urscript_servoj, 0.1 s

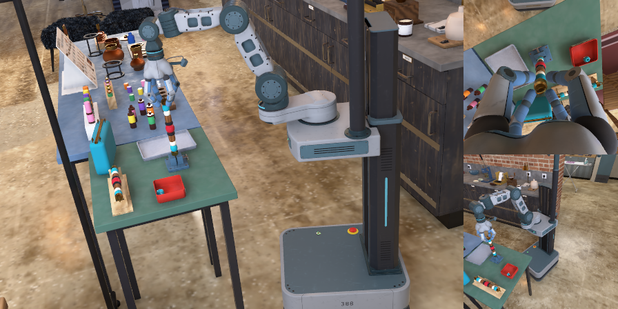R joints -17 18 14 85 0 81 -42, 606 46 269, 0 0 -100, 75 66 0, 35, tips 0 -27 157, 27 0 158, 0 27 157, -27 0 157. Torso joints 564. Base. Camera 173 1872 1013, 10 -87 -47, -99 -5 -12
servoj([-0.3042, 0.3140, 0.2456, 1.4868, -0.0047, 1.4066, -0.7294])
rq_move(200)
set_thumb([0.000, -0.027, 0.157])
set_index([0.027, 0.000, 0.158])
set_middle([0.000, 0.027, 0.157])
set_ring([-0.027, 0.000, 0.157])
set_torso([0.564])
set_base([0.000, 0.000, 0.0000])

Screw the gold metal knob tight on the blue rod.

servoj([-0.2350, 0.2188, 0.2339, 1.5025, -0.0133, 1.4029, -1.1745])
set_base([0.000, 0.000, -0.0002])
